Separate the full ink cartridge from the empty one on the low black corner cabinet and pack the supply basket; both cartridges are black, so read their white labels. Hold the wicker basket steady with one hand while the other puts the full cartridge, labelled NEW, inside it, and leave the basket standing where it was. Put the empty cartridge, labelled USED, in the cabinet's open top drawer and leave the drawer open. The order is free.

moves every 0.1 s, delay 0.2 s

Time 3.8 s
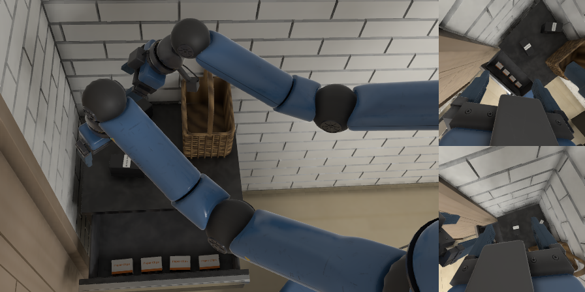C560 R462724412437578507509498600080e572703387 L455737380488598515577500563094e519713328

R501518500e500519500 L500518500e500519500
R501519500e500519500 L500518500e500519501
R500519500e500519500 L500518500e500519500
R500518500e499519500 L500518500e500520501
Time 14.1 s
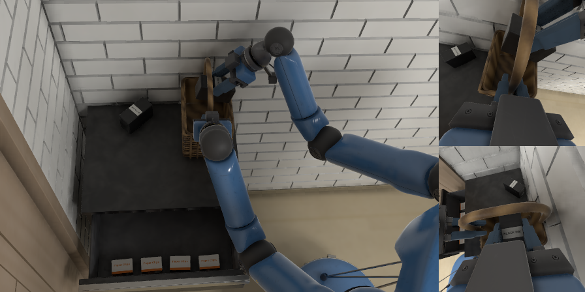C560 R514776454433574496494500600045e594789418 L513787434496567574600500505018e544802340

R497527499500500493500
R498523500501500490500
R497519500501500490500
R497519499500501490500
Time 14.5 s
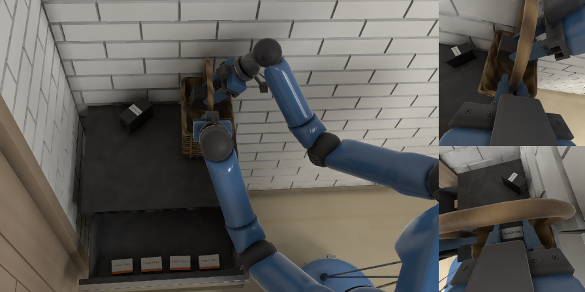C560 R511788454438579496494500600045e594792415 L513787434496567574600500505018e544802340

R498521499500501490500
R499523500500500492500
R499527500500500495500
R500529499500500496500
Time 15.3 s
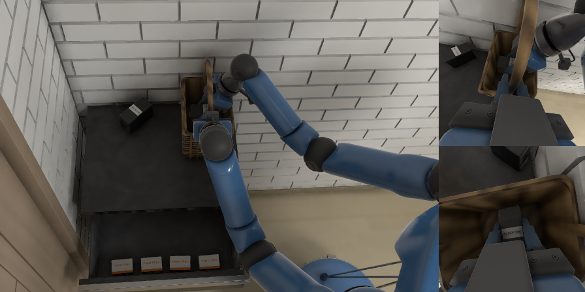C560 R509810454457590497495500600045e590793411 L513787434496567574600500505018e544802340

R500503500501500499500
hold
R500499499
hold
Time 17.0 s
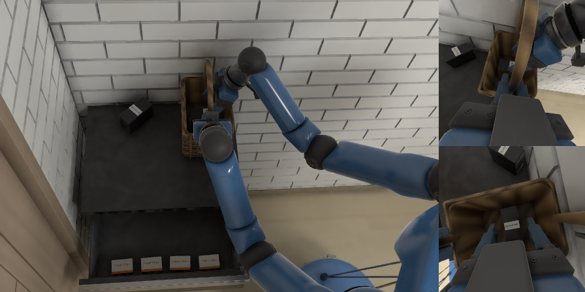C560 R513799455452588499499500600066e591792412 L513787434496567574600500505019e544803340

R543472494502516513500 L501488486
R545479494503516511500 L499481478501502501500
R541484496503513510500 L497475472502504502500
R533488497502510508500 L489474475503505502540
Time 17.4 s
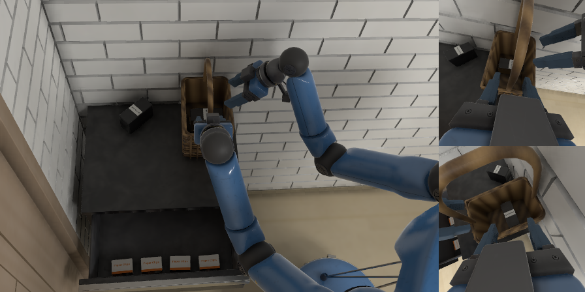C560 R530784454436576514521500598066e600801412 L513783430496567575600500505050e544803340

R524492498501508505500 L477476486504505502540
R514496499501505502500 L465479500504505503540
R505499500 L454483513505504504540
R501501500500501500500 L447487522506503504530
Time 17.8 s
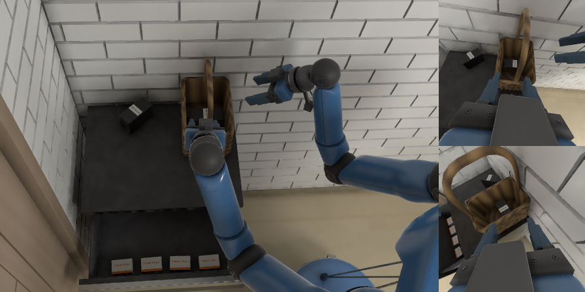C560 R543779453431568525535500594066e609808409 L506772421499562578600504498056e537801337

L445491527506501503500
L447494529505499503500
R500499500 L449496530505499503500
L454498529505499503500
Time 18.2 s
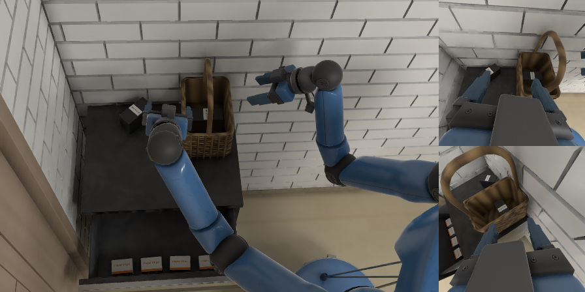C560 R544779453432568527536500593066e609809409 L482767430499556583599510494090e525790339

L459499525505498502500
L469499520504498502500
L478499514503499502500
L487500508
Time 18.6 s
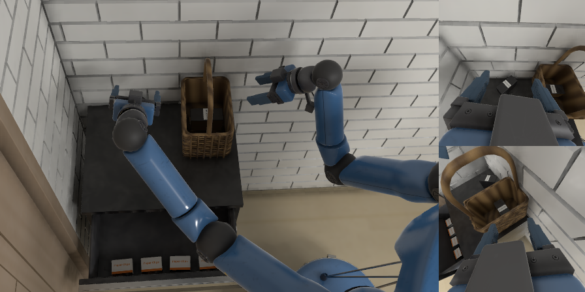C560 R544779453432568527536500593066e609809409 L464766440497551586599513496094e517776341

L494500503501499500500
hold
hold
hold
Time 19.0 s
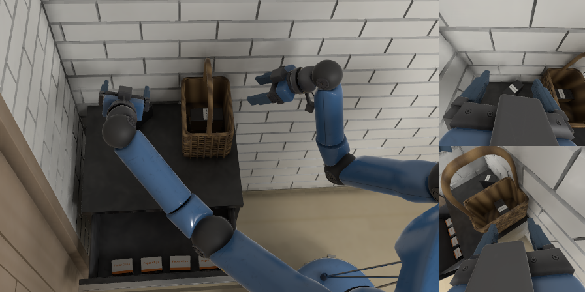C560 R544779453432568527536500593066e609809409 L457766444495549587599515497094e514769342

hold
L501500501
hold
hold
hold
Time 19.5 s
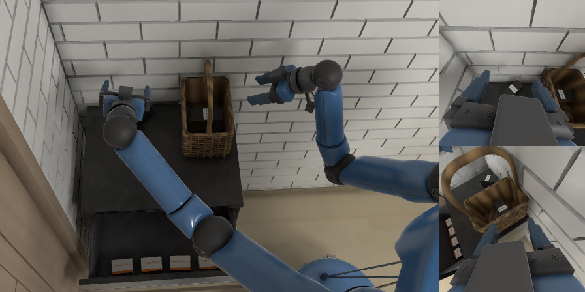C560 R544779453432568527536500593066e609809409 L458766444495549587599515497094e514770342

R500501500 L500500500
R500506500e500506500 L500505500e500506500
R500513500e500513501 L500513500e500514500
R500519500e500519500 L500520500e500520500
R500523500e502522498 L500523500e500522500
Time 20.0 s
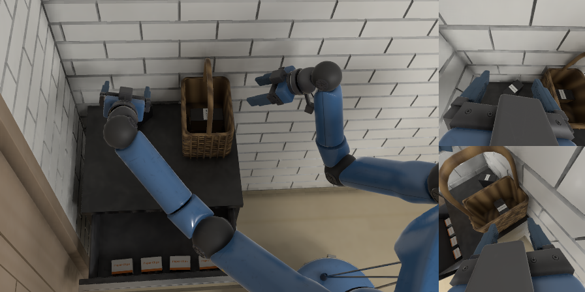C560 R544781453432568527536500593066e610810409 L458768444495549587599515498094e514770343

R500524500e503523497 L500524500e501523499
R500521500e501521499 L500521499e500521500
R500519500e500520500 L501519499e500520500
R500519499e500519500 L500519500e500519500
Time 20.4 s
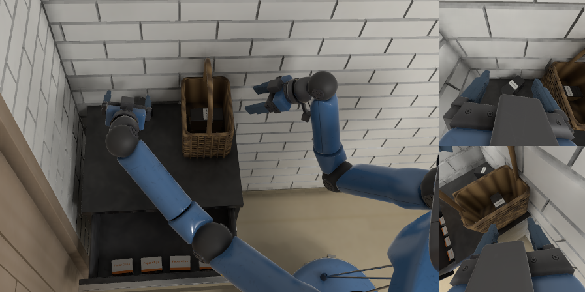C560 R544791453432568527536500593066e610819408 L458779444495549587599515498094e514780342

R500519499e500519500 L500519500e500519500
R500519500e500520501 L500518500e500519500
R501518500e500520502 L500518500e500519500
R501520500e500520501 L501520500e500521500
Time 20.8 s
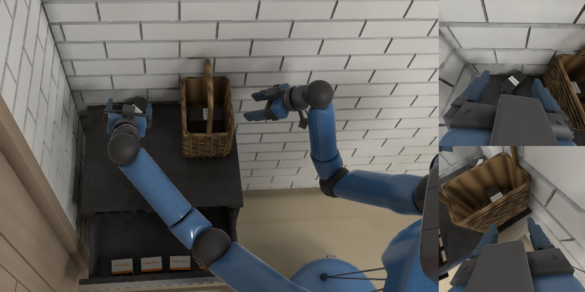C560 R544800453432568527536500593066e610828408 L458788444495549587599515498094e514789342

R500519500e500520501 L501520500e500521500
R500520500e500520500 L500520500e500520500
R500518500e500519501 L500517500e500518500
R500513500e498516504 L500512499e499516501
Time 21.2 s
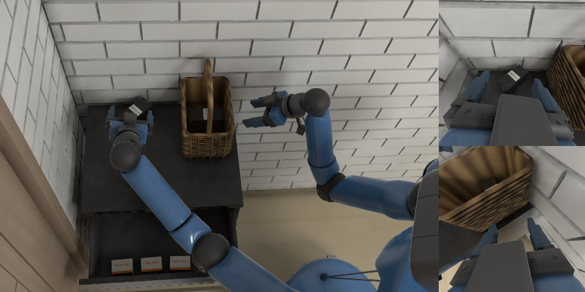C560 R544809453432568527536500593066e610837408 L458797444495549587599515498094e514798342

R500506499e497509504 L500505499e499509501
R500501499 L500501500
hold
hold
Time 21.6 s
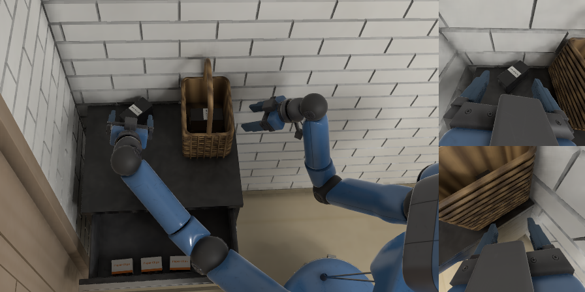C560 R544814453432568527536500593066e609844409 L458801444495549587599515498094e514805343

hold
L500508506
L500514512
L501517516
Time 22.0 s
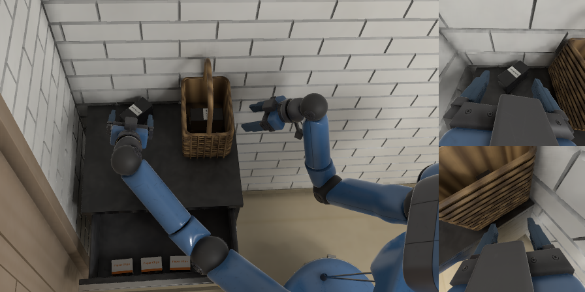C560 R544814453432568527536500593066e609844409 L458802444495549587599515498094e514805343

L501519517
L501519518
L500518517
L500515514499500501500
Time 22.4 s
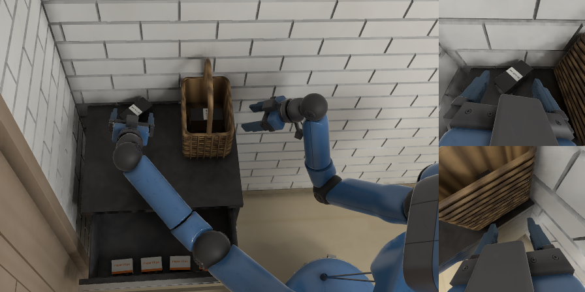C560 R544814453432568527536500593066e609844409 L457809451495549587599515497094e515802345

L500512511
L500506506500500500500
hold
L500500500
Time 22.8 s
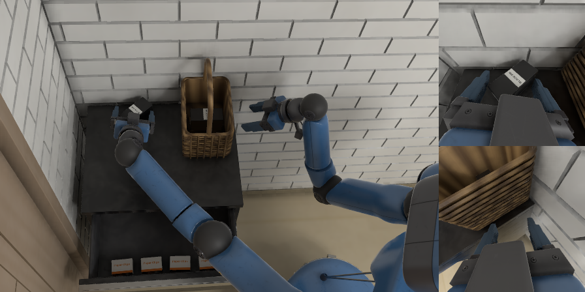C560 R544814453432568527536500593066e609844409 L457816458495549587599515497094e515792348

L500500500500500500460
L501499500500500500460
L501499500500500500460
hold
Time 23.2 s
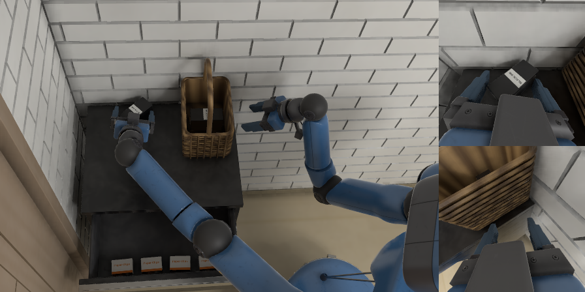C560 R544814453432568527536500593066e609844409 L457816458495549587599515497094e515791349

L500500500500500500490
L500500500500500500490
L500500500500500500474
L500500500
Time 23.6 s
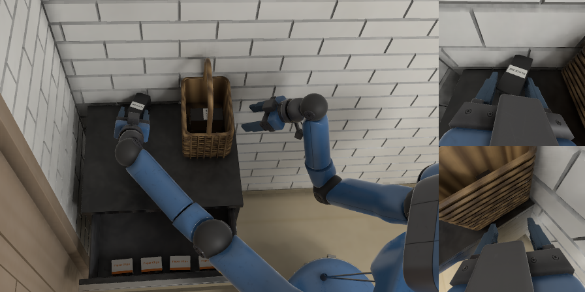C560 R544814453432568527536500593066e609844409 L457816458495549587599515497067e515791349

hold
hold
hold
hold
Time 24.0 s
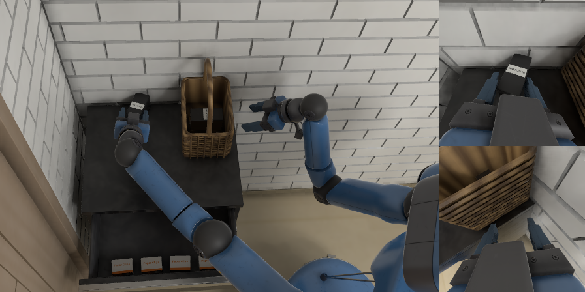C560 R544814453432568527536500593066e609844409 L457817457495550587599515497057e515791349

L500504505500498500500
L500503501500495501500
L500503496500492501500
L499502491500490501500
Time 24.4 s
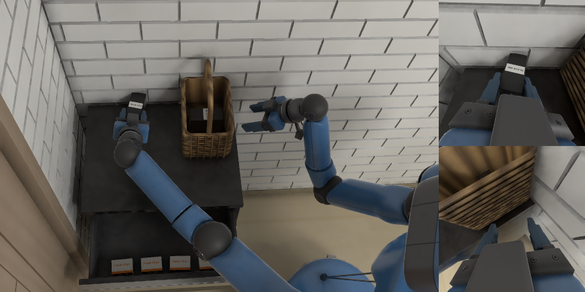C560 R544814453432568527536500593066e609844409 L457815456495549587599514498048e515792348

L499501486500489501500
R500499499 L499501488500491500500
R500499499 L499501493
hold
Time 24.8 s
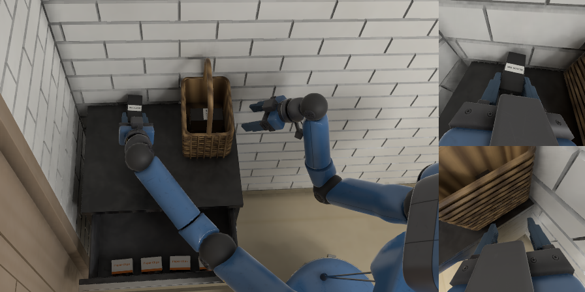C560 R544814453432568527536500593066e609844409 L457815452482549585598515512047e519808346

L500501501
hold
hold
R500499500 L500500500
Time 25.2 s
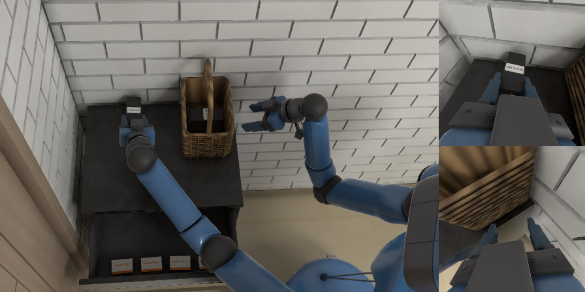C560 R544814453432568527536500593066e609844409 L457815451480549585598515514047e520811345

R500496500e501495500 L500496500e501496500
R500490500e501490500 L500491500e501490500
R500486500e501486500 L500484500e501486500
R501482500e500483501 L500480499e500483500
R500477500e499479502 L500476499e500480500
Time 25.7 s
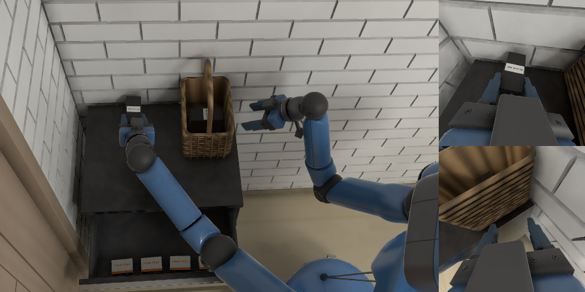C560 R544812453432568526536500593066e609842409 L457814451480549585598515514047e520808345

R500475499e498477502 L500475500e500478501
R500478499e500479501 L500477500e500480500
R500480500e501481500 L501481500e501482500
R500481500e501481500 L500481500e501482500
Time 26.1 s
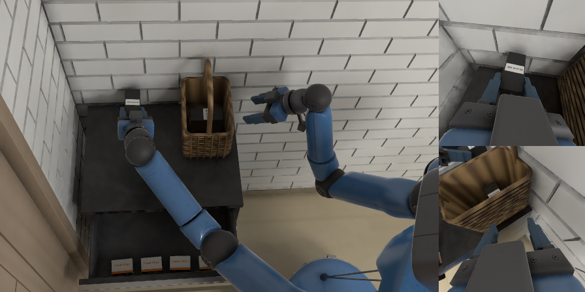C560 R544803453432568527536500593066e609833410 L457805451480549585598515514047e520800345

R500480500e500481500 L500480500e500481500
R500481500e501481500 L500480499e500481500
R500480500e501480500 L500479499e501481500
R501479499e500480501 L500479500e500480500
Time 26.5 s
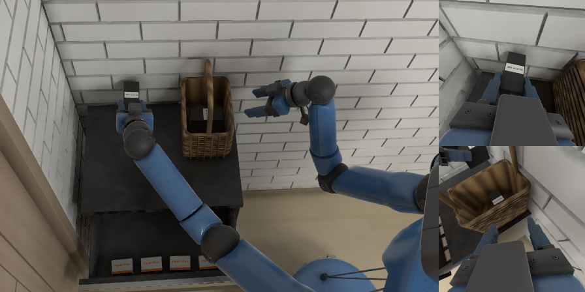C560 R544793453432568527536500593066e609824410 L457795451480549585598515514047e520791346

R501481499e501481500 L500481500e501482500
R500481500e501481500 L501481500e501482500
R500481500e501480500 L500480500e501481500
R500479500e500480500 L500479500e500480500
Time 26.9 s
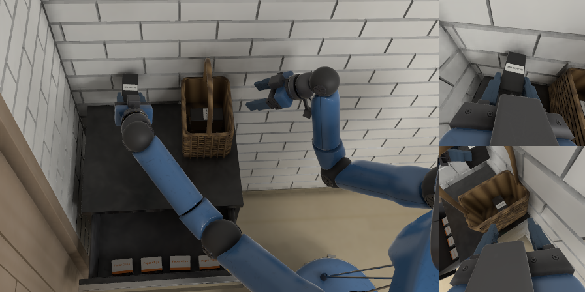C560 R544784453432568526536500593066e609815410 L457786451480549585598515514047e520782346

R500480500e501480500 L500480499e501481500
R500480499e501480500 L500480499e501481500
R500480499e501481500 L500480500e501481500
R500480500e500481500 L500480500e501481500
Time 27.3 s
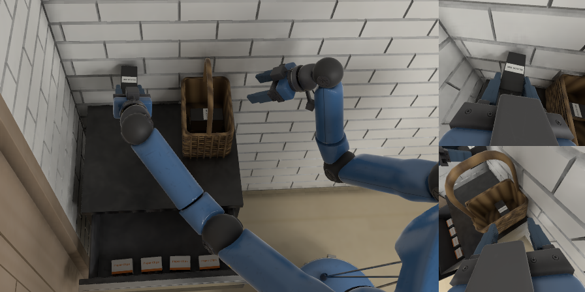C560 R544777453432568527536500593066e609806410 L457778451480549585598515514047e520773345

R501479500e500480501 L501479500e501481500
R501480500e501481500 L501480500e501481500
R500480500e501481500 L500480500e501481500
R500481500e501481500 L500480499e500481500
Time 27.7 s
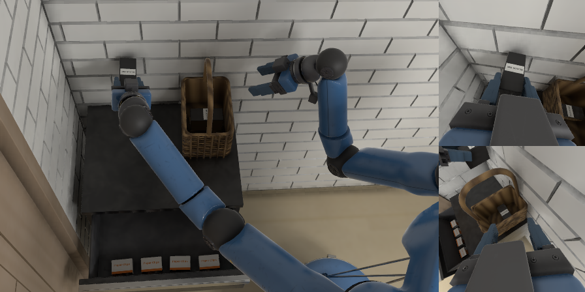C560 R544767453432568527536500593066e608797410 L457769451480549585598515514047e520764346

R500480499e501481500 L500479499e500481500
R500482499e501482499 L500482500e501482500
R500486500e503484497 L500486500e501484499
R500491500e503489497 L501491500e501489499
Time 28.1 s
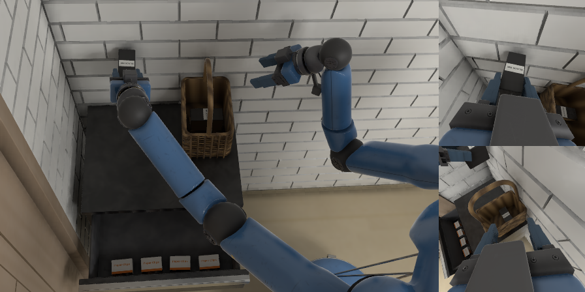C560 R544758453432568526536500593066e609789410 L457760451480549585598515514047e520756345

Re502495499 L501495500
L500498500
R500499500
hold
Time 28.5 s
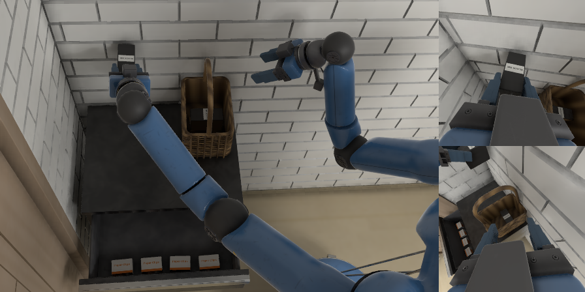C560 R544754453432568527536500593066e610784409 L457756451480549585598515514047e520750345

hold
L500504490500495500500
L499510479500489499500
L498517468500484498500
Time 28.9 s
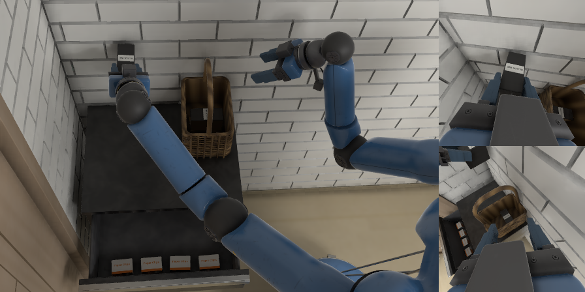C560 R544754453432568527536500593066e609784409 L457756452480549585598515514047e520750345

L498521459501480498500
L498524453501477498500
L498525451501476498500
L498526450501475497500
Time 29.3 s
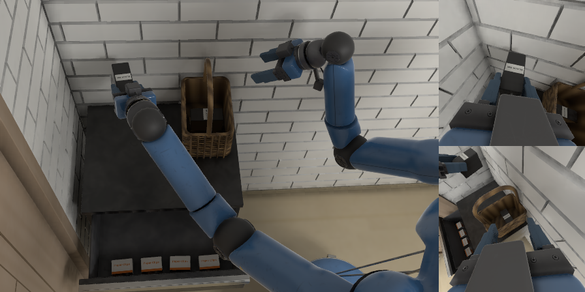C560 R544754453432568526536500593066e609784409 L457763438462550578592513536047e527768338

L498527449501475497500
L497527449501475498500
L498527449502475499500
L499527448502475499500
